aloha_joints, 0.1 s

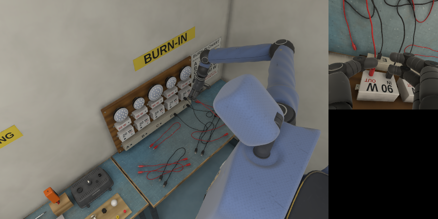R joints 72 77 -91 91 -62 0 10, 681 -667 184, 15 12 -98, -6 99 11, 22, tips 0 -23 158, 15 22 160, -15 21 160. Torso joints 922. Base. Camera 8 395 1424, 47 -50 -73, -78 -61 -8
[1.263, 1.343, -1.590, 1.597, -1.074, 0.000, 0.179, 0.15, 0.000, -0.023, 0.158, 0.015, 0.022, 0.160, -0.015, 0.021, 0.160, 0.922, 0.000, 0.000, 0.000]

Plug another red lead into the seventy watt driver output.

[1.265, 1.343, -1.579, 1.687, -1.109, -0.025, 0.149, 0.14, 0.000, -0.023, 0.158, 0.015, 0.022, 0.160, -0.015, 0.021, 0.160, 0.922, 0.000, 0.000, 0.000]
